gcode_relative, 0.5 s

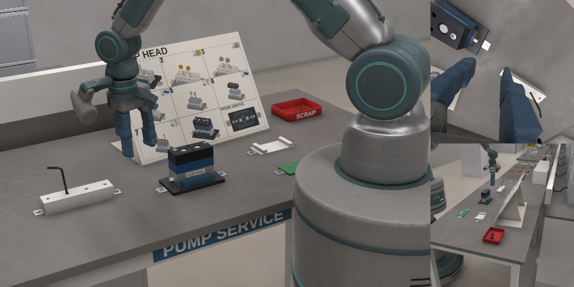R 440 401 118, 1 -1 -100, -47 88 -2, 50. Base. Camera -852 577 675, 88 -26 -39, -30 -95 -3

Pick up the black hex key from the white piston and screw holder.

G91 G1 X1.7 Y111.3 Z-7.5 A1.7 B-15.8 C-38.4 S49.9
